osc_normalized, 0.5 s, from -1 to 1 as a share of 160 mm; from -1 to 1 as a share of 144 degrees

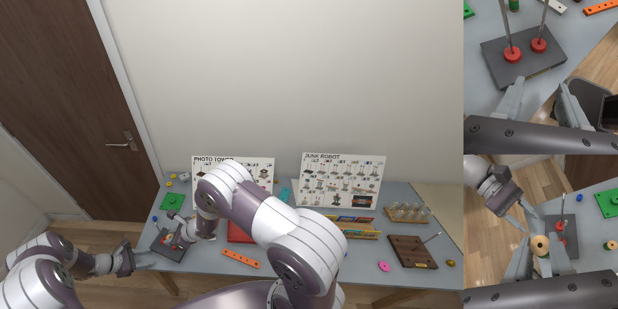R 393 97 1013, 34 60 -72, 87 -50 -1, 26. L 413 219 859, 17 -69 -71, -97 -26 1, 48. Base. Head -17 43. Camera 22 -22 1736, 70 -22 -68, -29 -96 0

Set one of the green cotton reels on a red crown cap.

[0.084, 0.213, 0.082, -0.004, -0.002, 0.000, 0.62, 0.000, 0.002, 0.000, 0.000, 0.000, 0.000, -0.02, 0.000, 0.000, 0.000, 0.000, 0.000]
